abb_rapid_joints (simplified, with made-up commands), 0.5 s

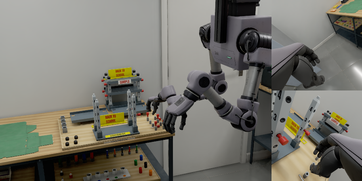R joints -18 3 103 -46 -70 87, 346 -410 969, 15 -18 -97, 28 -93 22, 29, tips 15 25 124, 23 70 125, 5 69 125, -11 40 66, -27 38 59. L joints 13 12 127 11 -102 7, 480 310 1185, 0 1 -100, -100 0 0, 38, tips 15 -21 124, 23 -73 125, 5 -73 125, -13 -74 122, -34 -74 109. Torso joints 661. Base. Camera 947 1412 1738, -25 -92 -31, -96 28 -4
T_ROB_R: MoveAbsJ [-18.1,3.3,102.5,-46.2,-69.8,86.8], v10, fine, tool0;
T_ROB_R: g_MoveTo 29.4;
T_ROB_R: Set_thumb [14.7,24.9,123.9];
T_ROB_R: Set_index [22.5,69.7,125.4];
T_ROB_R: Set_middle [5.0,69.1,125.5];
T_ROB_R: Set_ring [-11.3,39.7,65.6];
T_ROB_R: Set_little [-27.1,37.8,59.3];
T_ROB_L: MoveAbsJ [13.1,12.1,126.6,11.1,-102.0,7.2], v10, fine, tool0;
T_ROB_L: g_MoveTo 37.5;
T_ROB_L: Set_thumb [15.4,-20.6,124.2];
T_ROB_L: Set_index [22.8,-73.1,125.3];
T_ROB_L: Set_middle [5.0,-73.0,125.3];
T_ROB_L: Set_ring [-13.2,-73.8,121.8];
T_ROB_L: Set_little [-33.8,-74.4,109.2];
Set_torso [660.7];
Set_base [0.0,0.0,0.0];

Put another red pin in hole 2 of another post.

T_ROB_R: MoveAbsJ [-13.1,2.5,96.1,-49.8,-76.5,69.3], v60, fine, tool0;
T_ROB_R: g_MoveTo 29.7;
T_ROB_R: Set_thumb [14.7,24.9,124.0];
T_ROB_R: Set_index [22.5,70.3,125.3];
T_ROB_R: Set_middle [5.0,68.8,125.4];
T_ROB_R: Set_ring [-11.5,39.6,65.6];
T_ROB_R: Set_little [-27.1,37.8,59.4];
T_ROB_L: MoveAbsJ [13.2,12.2,126.6,11.1,-102.0,7.2], v10, fine, tool0;
T_ROB_L: g_MoveTo 37.7;
T_ROB_L: Set_thumb [15.4,-20.0,124.4];
T_ROB_L: Set_index [22.8,-73.0,125.4];
T_ROB_L: Set_middle [5.0,-73.1,125.3];
T_ROB_L: Set_ring [-13.6,-74.1,121.7];
T_ROB_L: Set_little [-33.8,-74.2,109.2];
